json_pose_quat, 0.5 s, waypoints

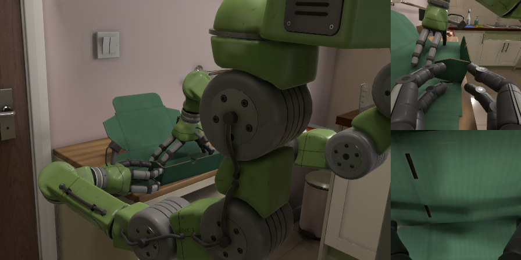R 665 -88 871, 21 2 -98, -6 100 1, 126, tips 18 -101 127, 18 102 129, -18 102 129, -18 -102 129. L 556 80 908, 13 -98 -18, -99 -14 0, 32, tips 19 25 146, 18 -24 146, -18 -22 147, -18 23 146. Base. Camera -285 562 1327, 77 -57 -29, -58 -81 5
{"right": {"position": [0.665, -0.088, 0.871], "rotation": [0.106, -0.030, 0.994, 0.008], "gripper": 0.126, "thumb": [0.018, -0.101, 0.127], "index": [0.018, 0.102, 0.129], "middle": [-0.018, 0.102, 0.129], "ring": [-0.018, -0.102, 0.129]}, "left": {"position": [0.556, 0.080, 0.908], "rotation": [0.421, 0.577, -0.505, 0.485], "gripper": 0.032, "thumb": [0.019, 0.025, 0.146], "index": [0.018, -0.024, 0.146], "middle": [-0.018, -0.022, 0.147], "ring": [-0.018, 0.023, 0.146]}, "base": [0.000, 0.000, 0.000]}

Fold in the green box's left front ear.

{"right": {"position": [0.656, -0.083, 0.853], "rotation": [0.105, -0.028, 0.994, 0.007], "thumb": [0.020, -0.100, 0.128], "index": [0.018, 0.108, 0.123], "middle": [-0.018, 0.103, 0.128]}, "left": {"position": [0.586, 0.158, 0.906], "rotation": [0.402, 0.597, -0.479, 0.503], "gripper": 0.037, "thumb": [0.019, 0.026, 0.147], "index": [0.018, -0.026, 0.146], "middle": [-0.018, -0.027, 0.147], "ring": [-0.018, 0.026, 0.146]}}
